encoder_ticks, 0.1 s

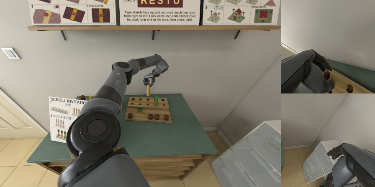R joints 74 83 -41 124 81 -89 59, 543 -205 431, 0 0 -100, 100 0 0, 96, tips 17 -13 122, 29 106 123, 6 107 125, -18 107 121. L joints 77 70 -82 45 -113 91 -81, 600 581 196, 0 0 -100, 32 -95 0, 23, tips 16 -29 123, 25 -67 124, 6 -68 124, -13 -41 59. Torso joints 666. Base. Head 52 37. Camera 103 69 635, 49 63 -60, 79 -62 0
2889,2987,1583,3458,2971,1039,2721,96,17,-13,122,29,106,123,6,107,125,-18,107,121,2919,2849,1116,2559,759,3084,1129,23,16,-29,123,25,-67,124,6,-68,124,-13,-41,59,666,0,0,2048,2640,2470

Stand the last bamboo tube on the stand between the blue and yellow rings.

2890,2987,1583,3458,2971,1038,2722,96,17,-13,122,29,106,124,6,107,125,-18,107,121,2965,2893,1120,2593,753,3130,1103,8,21,-60,111,24,-51,119,6,-52,117,-13,-41,58,666,0,0,2048,2639,2470
